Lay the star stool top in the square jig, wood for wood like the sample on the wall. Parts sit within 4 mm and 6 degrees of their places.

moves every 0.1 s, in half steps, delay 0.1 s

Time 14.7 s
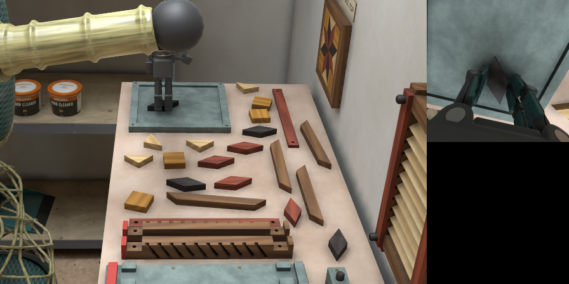C532 R470747712501600499505499400048e481645601

R501466488
R506470471500498500500
R512480447500496500500
R516494426500496502500
R519500410500496502500
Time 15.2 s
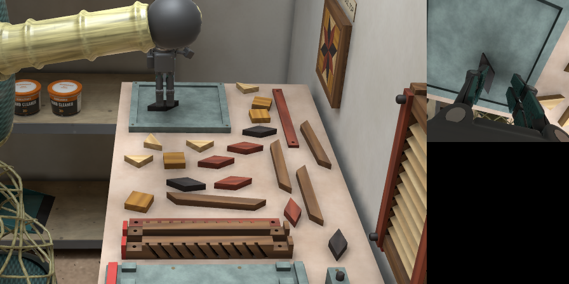C532 R471741703502600499507499400048e480640593

R520500402500494500500
R520500400500494500500e482502399
R520500400498494500500e478504402
R522500398498494500500e472502400
R520500400e468502400
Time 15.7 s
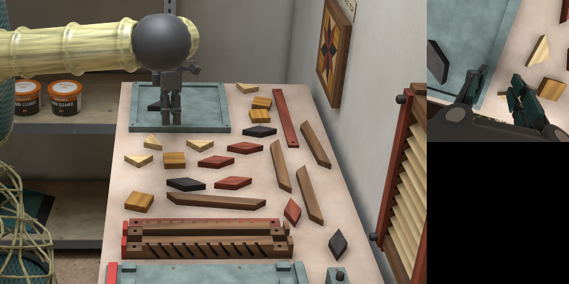C532 R478741673501600500513500401048e474640560

R520500398498496502500e464504403
R520500398498494502500e458502401
R520500400500494500500e454508409
R522498400498494500500e450506408
R522498400498496500500e449510414
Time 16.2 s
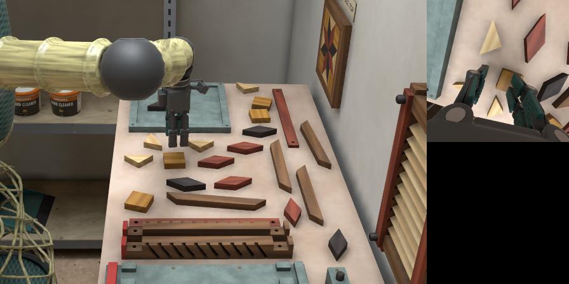C532 R483741644500600500518500402048e461642533

R520500402498496500500
R520504404498494500500
R518508408500494500500
R516510426500496500500
R509514445498496500500
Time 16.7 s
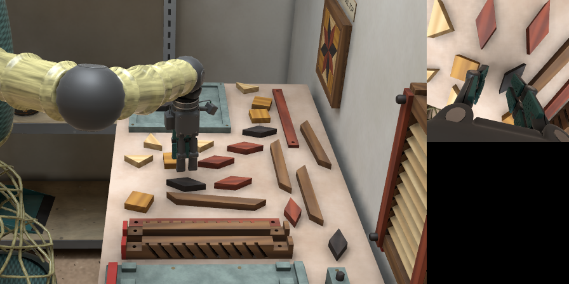C532 R488742618500600500522500403048e446646513

R507514467
R503508486
R502504496
R500500498
hold
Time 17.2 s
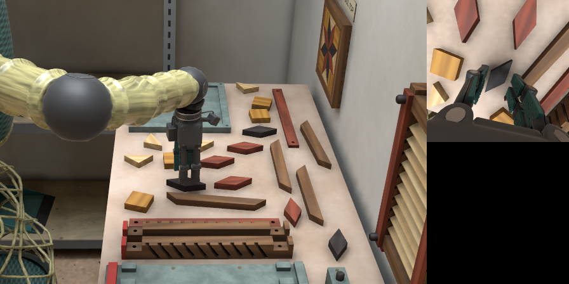C532 R489745613500600499523499403048e444647510

hold
R500514502e502512498
R500528502
R500528500
R500520502
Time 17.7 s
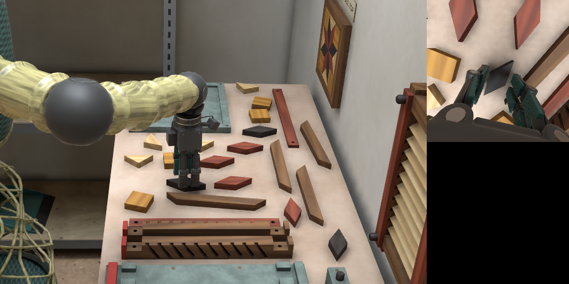C532 R489749613500600499523499403048e445649510

R498514502
hold
R500502500
R500500500500500500487
hold
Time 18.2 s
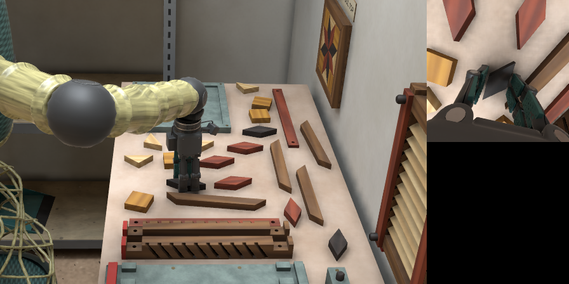C532 R489751613500600499523499403048e445650511

hold
hold
hold
R500498502500500500496
hold
hold
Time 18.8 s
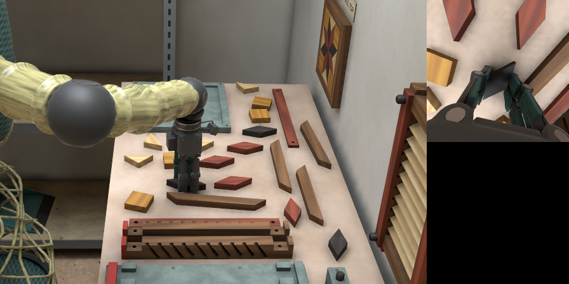C532 R489751614500600499523499403038e445650511

hold
R500486500
R498468502
R497454514500506500500
R499450530500512500500
R499458558500520502500
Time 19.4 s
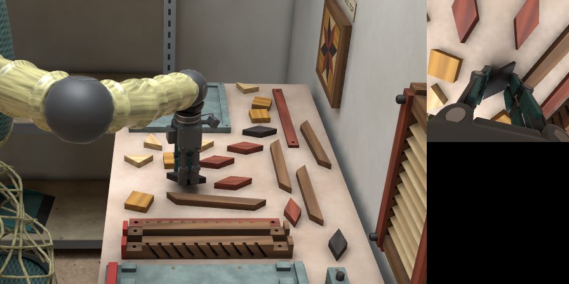C532 R489745615500600500521500402038e445647511

R497472581500528502500e547480558
R498488596498530500500e558482573
R497498603500530500500e561486587
R497500607500530500500e560488591
R495498609502530500500e556494596
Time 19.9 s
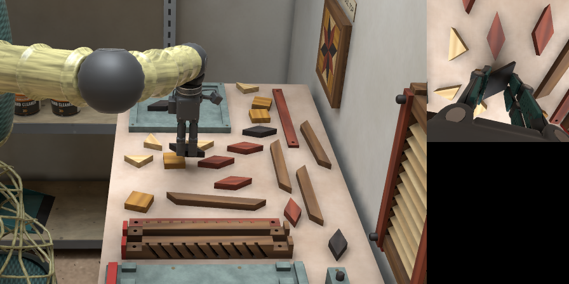C532 R488739640499600499494499400038e461641534

R497498609502528500500
R497500609502528500500
R497500607502530500500
R495500607500530498500
R497498607500530498500
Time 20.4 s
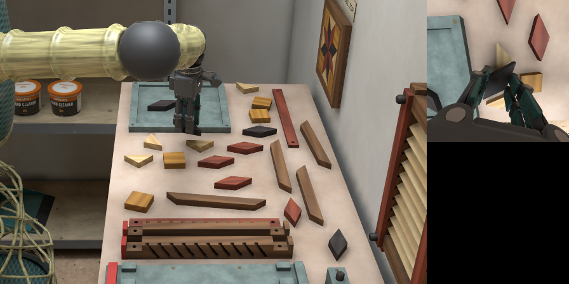C532 R488739670499600499466499406038e474638562

R497498609502530500500e526504598
R497500603502528500500e522508593
R496500595502528500500
R499504578502526500500
R499510560500522500500
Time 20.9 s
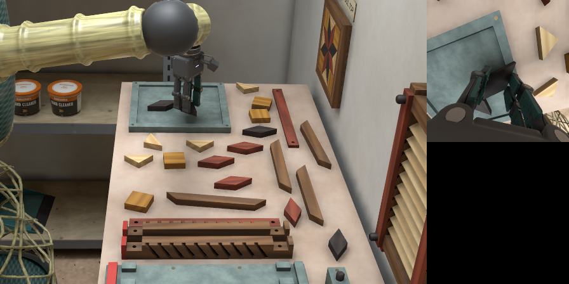C532 R487739698499600499441499419038e479639588

R499510536500516498500
R500506518502510498500
R499502506
hold
hold
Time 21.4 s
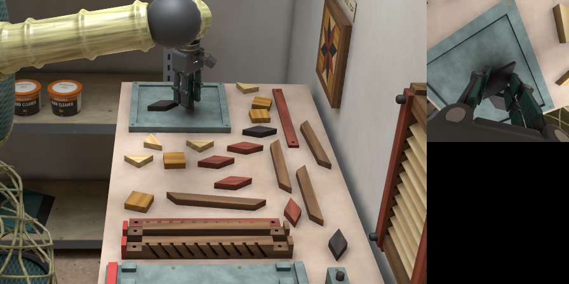C532 R487741705500600500432500426038e480640593

hold
R498510500
R498522500
R498528502
R498524502
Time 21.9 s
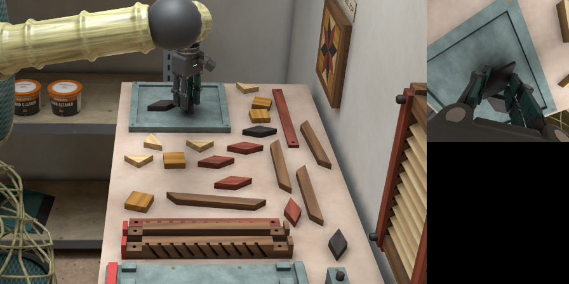C532 R487745706499600500433499426038e481642594

R498518502
R500512502
R500508502
R498504502
hold
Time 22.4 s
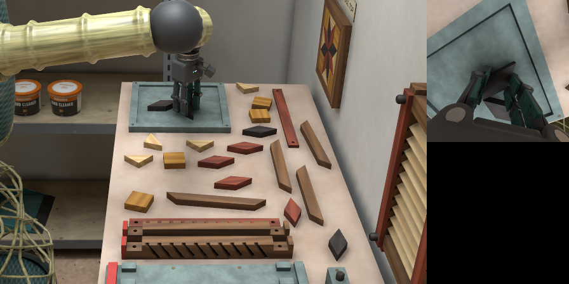C532 R487748706500600500433500426038e481644595

R498500500500500500510
R500500500
hold
hold
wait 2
R500486500
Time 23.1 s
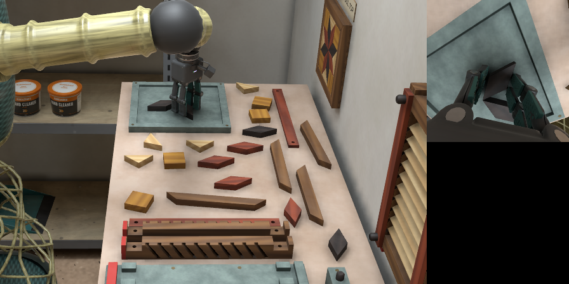C532 R486748706500600500433500426048e481644595

R500470498
R507464489500502500500
R516470475500504500500
R528484453500508500500
R539496435500510500500
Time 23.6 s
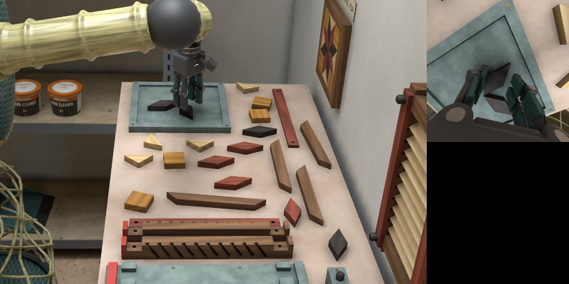C532 R488741703500600500431500427048e480640591

R548500422500510500500
R553498415500510500500
R555498411500510500500
R555500409500512500500e484508423
R553500411498512500500e482508427
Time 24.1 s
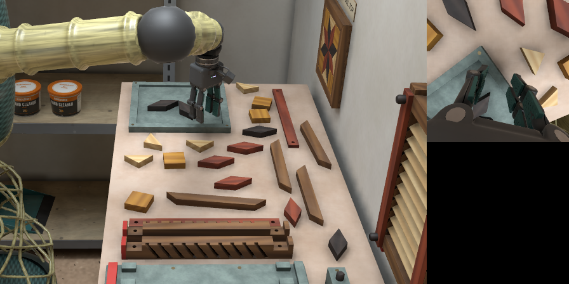C532 R503741679500600501424500435048e476640567

R555500411498510500500e480506431
R555500413500510500500e481508437
R553500411500510500500e479506440
R553500411498510500500e479508446
R555500413498510498500
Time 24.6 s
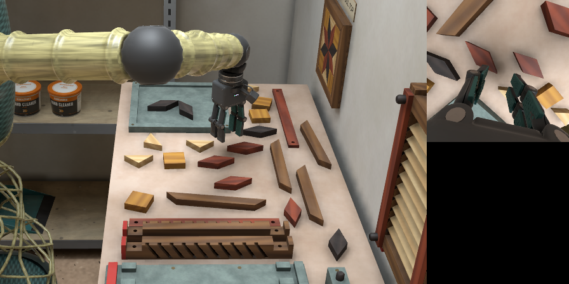C532 R518741654499600500418500443048e470643549

R555500413500510498500
R555498411500512500500
R553500409498512500500
R555500411498510500500
R555500413500510498500
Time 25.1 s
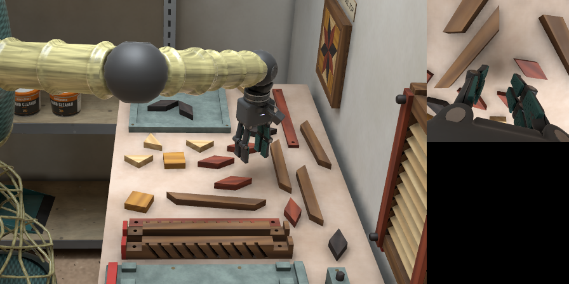C532 R533741628499600500412499452048e464645537

R555500411500510498500
R553500411498510500500
R553498413498512500500
R553500413498512498500
R555500411500510498500
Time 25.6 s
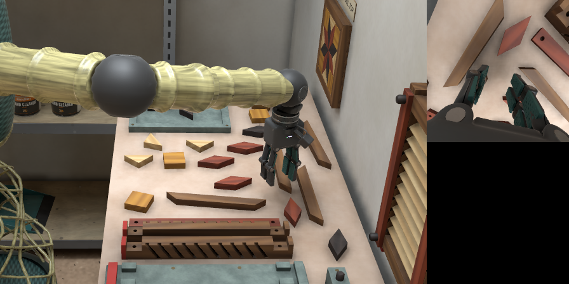C532 R546741606499600500408499460048e461647530

R555498411500510498500
R555498411498510500500
R553498413498510500500
R553500415498510498500
R551502415500510498500
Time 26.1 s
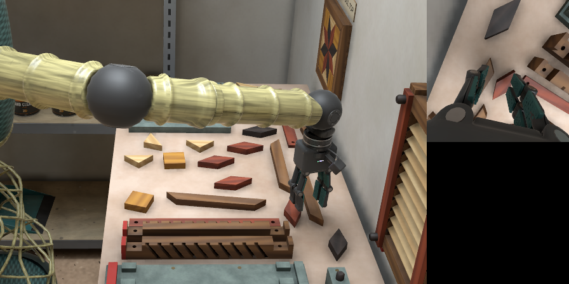C532 R561741581499600500405499470048e459650527

R548506422500510498500
R541510436498510498500
R530514453498508498500
R518512472498506498500
R509508485
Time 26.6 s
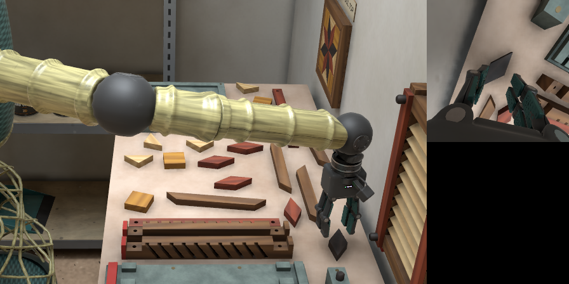C532 R573744561499600500402499478048e461655529

hold
hold
hold
hold
hold
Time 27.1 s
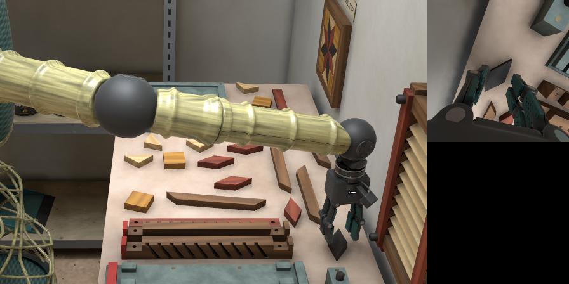C532 R575745559500600500402500480048e462656530

hold
R500498502
hold
hold
R498498502
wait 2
R500512500
R502526500
R502528500
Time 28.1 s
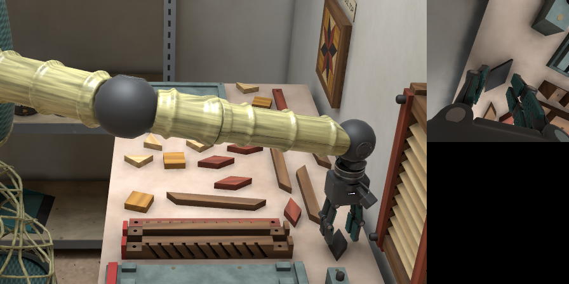C532 R574747559500600500402500480048e462657530

R500520500
R498512500
hold
R500500502
R500500502500500500487
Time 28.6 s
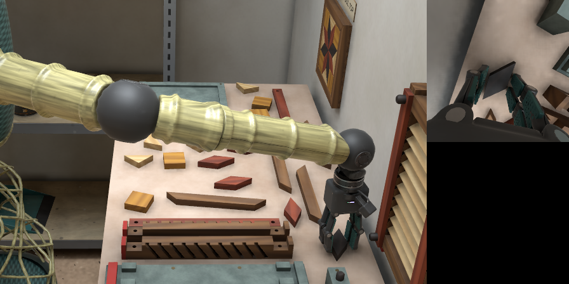C532 R575751559500600500402500480048e463659531

hold
hold
hold
hold
R498498500500500500496
hold
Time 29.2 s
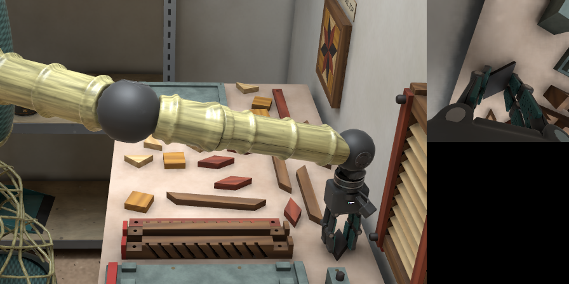C532 R575751559500600500402500480038e463659531

hold
R500498502
R500496502
R500484502
R498468502
R491454513500498500500
R482448528500496500500
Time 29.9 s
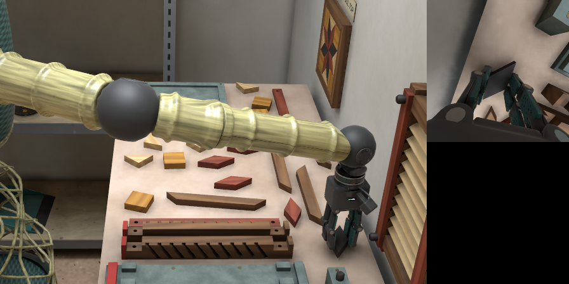C532 R575748559500600500402500480038e462658531

R472454548500494500500
R459472568500492502500
R451486582500490502500e491486491
R447494589500490500500
R446498593500492500500
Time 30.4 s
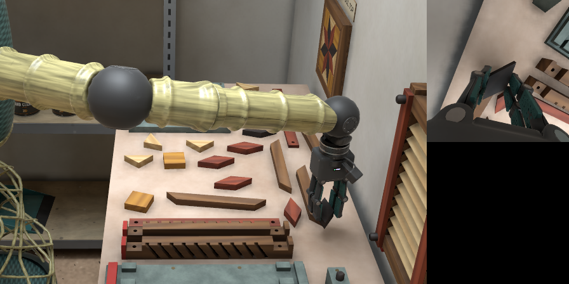C532 R565739576500600499404500472038e459650527

R444500595500492502500
R444500595502490502500
R446498593502490502500
R446498593500490502500
R446500593500490500500
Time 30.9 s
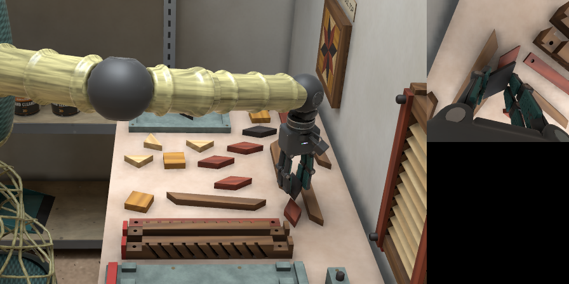C532 R551738599500600499406500465038e460647529

R446500593500492500500
R444498593502492502500
R446498593502490502500
R446500593500490502500
R446498593500490500500e521498540
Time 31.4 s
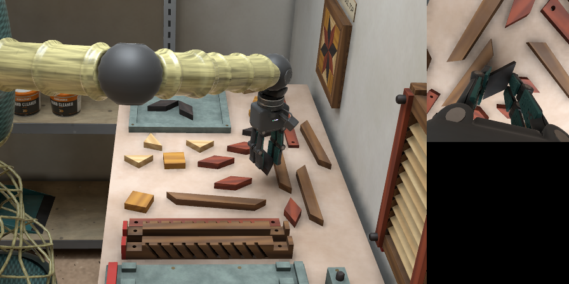C532 R535739628500600499410499456038e465642540

R446498593500492500500e519498539
R446500593502492500500e522494548
R446500593502490502500
R446498593500490502500
R446498593500490500500
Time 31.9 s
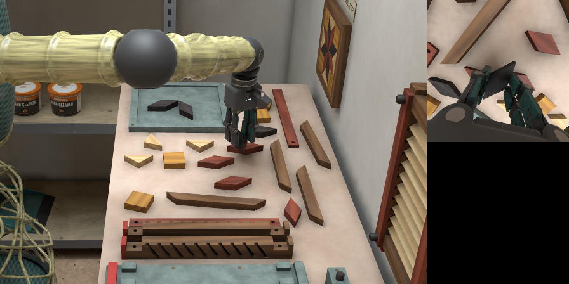C532 R520739654499600499415499448038e471640554

R446498593500492500500
R445500591500492500500
R445500591502490500500
R445500591502490502500
R446500593500490502500
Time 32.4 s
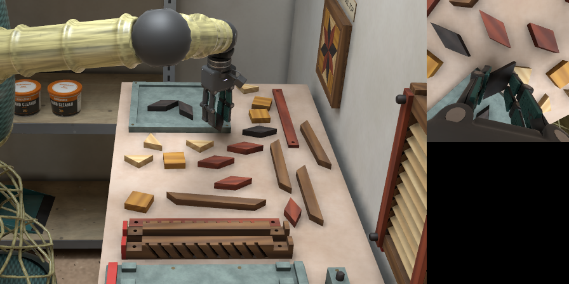C532 R505738679500600499420499440038e477638573

R446500593500490500500
R446500593502492500500e512506577
R445500591502492500500e510510575
R445500591500490500500e507504582
R447498591500490500500
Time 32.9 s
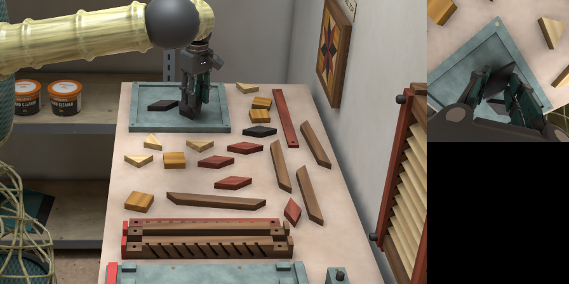C532 R490739705499600499425499434038e480639596

R449498589500492500500
R451500582502492500500
R459506568502492500500
R470510551502492500500
R481510532
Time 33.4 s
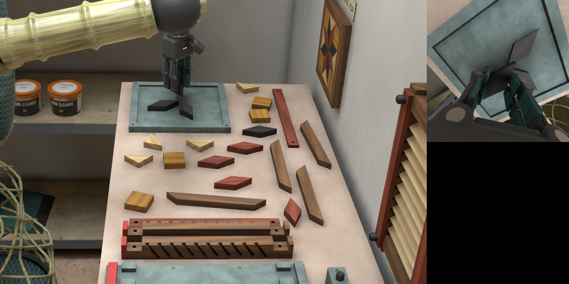C532 R478739726500600499430499428038e480640613

R491506515500498500500
R496502504500498500500
hold
hold
hold
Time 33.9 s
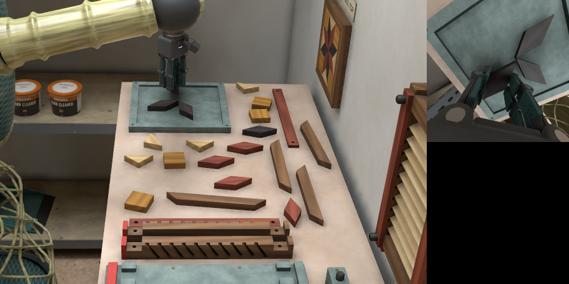C532 R475741730500600499433499426038e479641618

hold
hold
R500500498
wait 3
R498512500
R496522500
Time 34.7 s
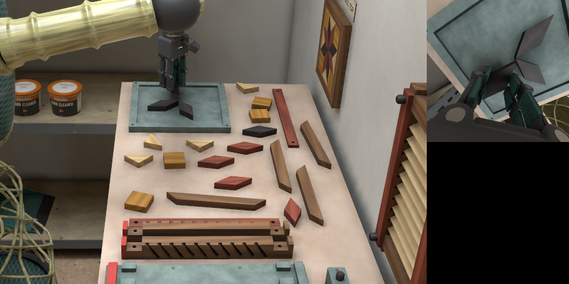C532 R475741730500600500432499426038e479641618

R498526498
R502524496
R501518494
R502512496
R502508498
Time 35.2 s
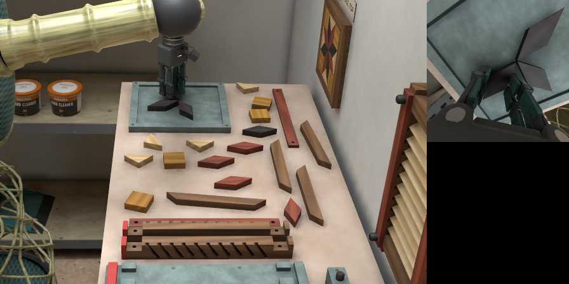C532 R475747729500600499432499426038e480644618

R500506498
hold
R500500500500500500510
hold
hold
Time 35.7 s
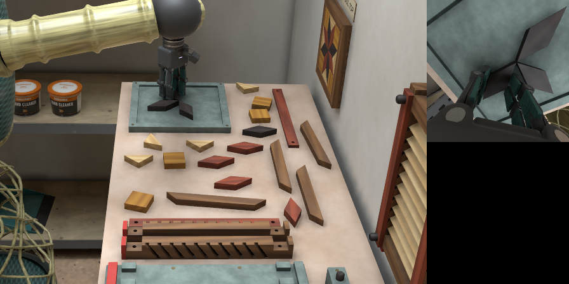C532 R476748729500600500432499426047e480645618

hold
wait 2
R500486500
R502470498
R509464491500496500500
R523470482500494500500
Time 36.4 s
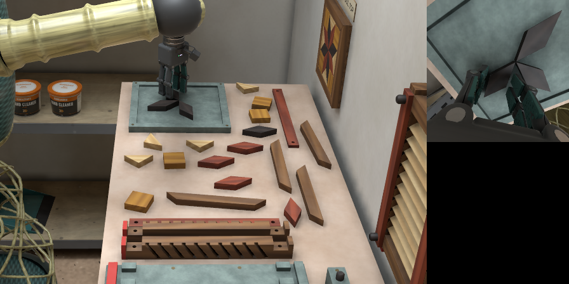C532 R476745729500600500432500426048e480643617

R546482468500490500500
R565494456500486500500
R578500445500484500500
R583502441500484500500
R585500439500484500500
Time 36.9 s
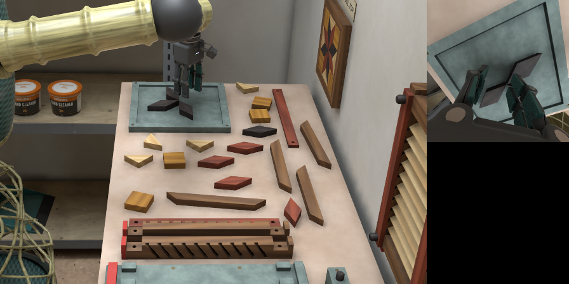C532 R490741719500600500441500419048e481643606

R585500439500484500500
R585500439500484498500
R585500441500484498500
R585500441500484500500
R585500441500484500500
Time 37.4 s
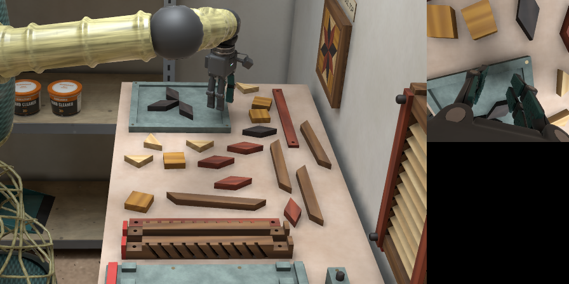C532 R516741700499600500456500410048e481647590

R583502441498484498500
R578506445498486498500
R565512456500486498500
R547516466500488498500
R528512480500492498500
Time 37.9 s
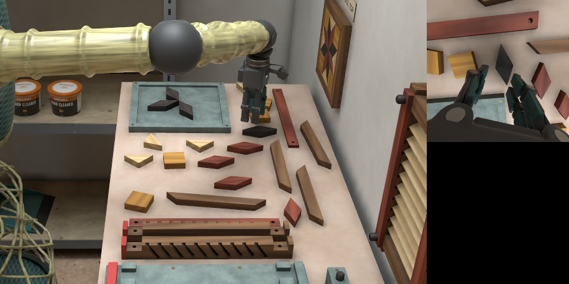C532 R536743685499600500469500405048e481652584

R513506491
R504502498
hold
hold
hold
R500500502500498500500
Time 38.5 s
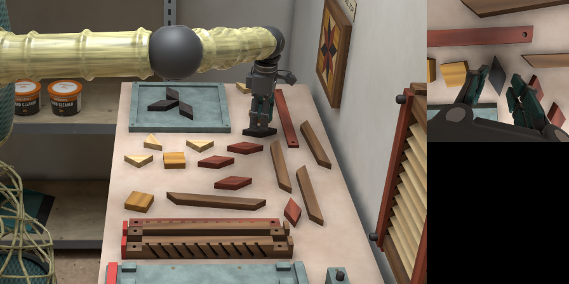C532 R539745683500600500472500404048e481653583

hold
R498508500
R498520500
R498528500
R498526502
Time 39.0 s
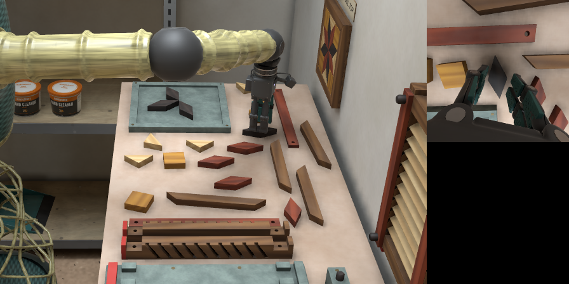C532 R539748683500600500473500404048e482654583

R498516502
R498508500
R500504500
hold
hold
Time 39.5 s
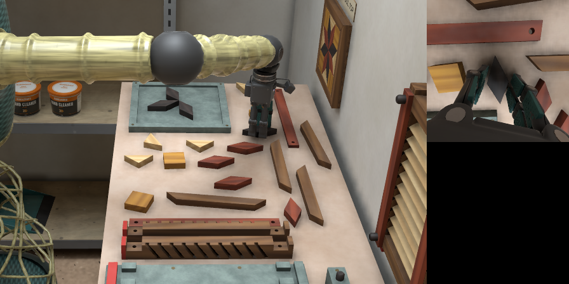C532 R539751683500600500473500404048e482656584

R498500500500498500487
hold
hold
hold
hold
R500498500500500500496
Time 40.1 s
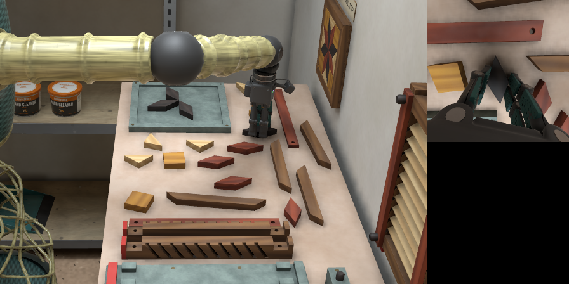C532 R539751683500600500473500404038e482656584

hold
hold
hold
R500486500
R498470502
R491454509500498500500
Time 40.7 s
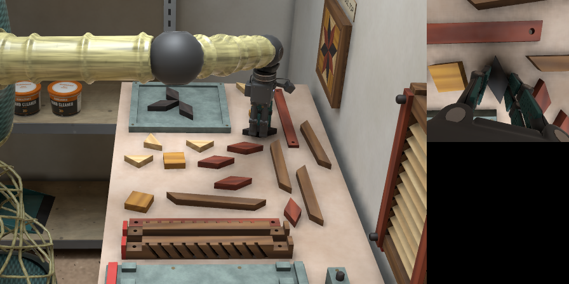C532 R539749683500600500473500404038e482655583

R479448518500494500500
R463458533500490500500
R446472547498488500500
R435486558498488500500
R429496562500488502500
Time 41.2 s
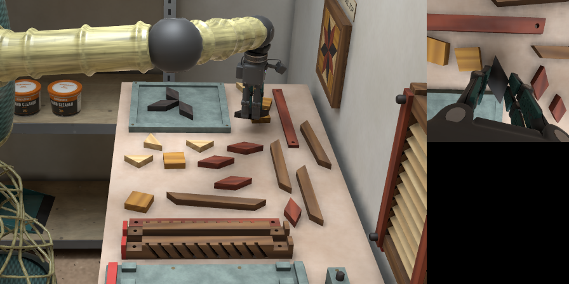C532 R531739690500600500480500402038e481649586

R427500562500488502500
R427500564500488500500
R427500564500486500500
R427498564500486502500
R429498562502488502500
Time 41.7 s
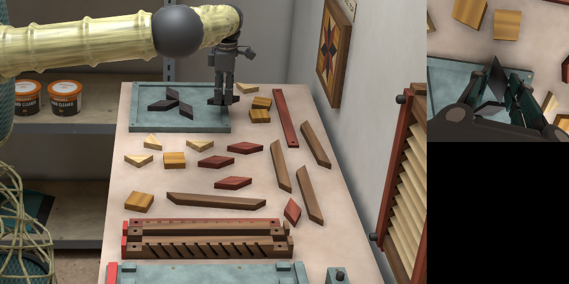C532 R509739709500600499493499400038e482646599

R435500558502488500500
R446506547500488500500
R461510535500490500500
R476510522500494500500
R487506511
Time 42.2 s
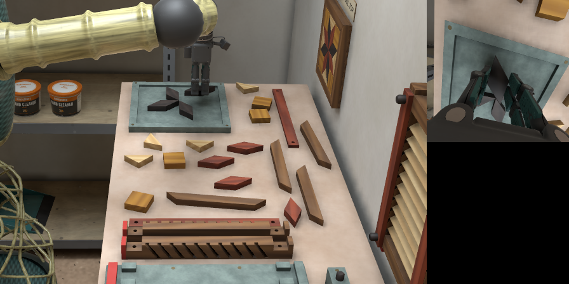C532 R495740722500600499503499400038e481646608

R494504504500498502500
R498502500
R500500498500500500500
hold
R500500500
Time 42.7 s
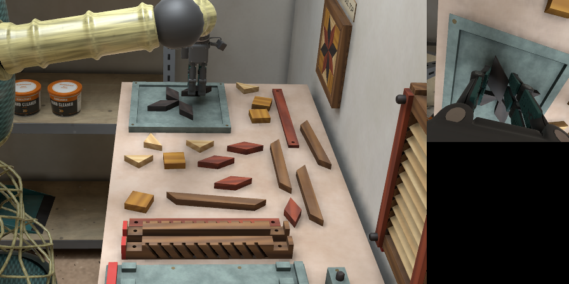C532 R494741723500600499505499400038e481647610

R498510500500500498500
R496522500
R496526498500500498500
R498522498
R496518498
